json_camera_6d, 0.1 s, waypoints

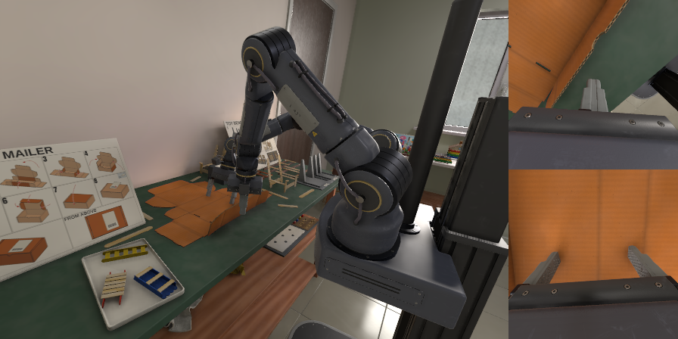R -144 116 1055, -25 97 -1, -87 -22 43, 110. L -39 139 857, -9 95 31, 100 10 0, 0. Base. Camera 461, 9 -95 -30
{"right": {"position": [-0.144, 0.116, 1.055], "rotation": [-0.416, -0.114, -0.902, -0.875, -0.219, 0.432], "gripper": 0.110}, "left": {"position": [-0.039, 0.139, 0.857], "rotation": [0.031, -0.306, 0.951, 0.995, 0.098, -0.001], "gripper": 0.000}, "base": [0.000, 0.000, 0.000]}

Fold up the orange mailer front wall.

{"right": {"position": [-0.142, 0.126, 1.056], "rotation": [-0.413, -0.105, -0.905, -0.878, -0.218, 0.426], "gripper": 0.110}, "left": {"position": [-0.043, 0.160, 0.833], "rotation": [-0.393, -0.314, 0.864, 0.915, -0.045, 0.400], "gripper": 0.000}, "base": [0.000, 0.001, 0.001]}
